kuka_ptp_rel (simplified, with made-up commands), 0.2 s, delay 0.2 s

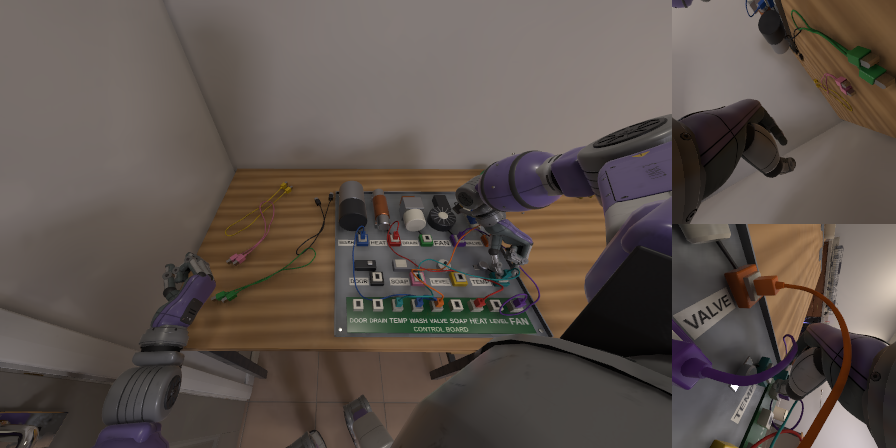R joints 86 73 -127 69 90 -95 100, 137 -557 887, -64 43 -63, -53 -85 -5, 8, tips 14 31 124, 16 63 126, 7 45 63, -10 43 56. L joints -2 24 -17 117 8 -1 -79, 458 137 1000, 98 21 4, -21 98 -5, 12, tips 15 -27 124, 15 -66 125, 6 -43 74, -10 -40 66. Torso joints 519. Base. Head -28 50. Camera 96 -36 1410, 57 -30 -76, -47 -88 0

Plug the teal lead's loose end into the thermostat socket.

R: PTP_REL {A1 1.13, A2 0.89, A3 -0.07, A4 2.08, A5 -1.73, A6 -0.57, A7 0.26}
R: GRIP(9.2)
R: SET_index({index_x -1.0, index_y 0.0, index_z 0.0})
R: SET_middle({middle_x 0.0, middle_y -1.7, middle_z 2.3})
R: SET_ring({ring_x 0.0, ring_y -0.5, ring_z 2.8})
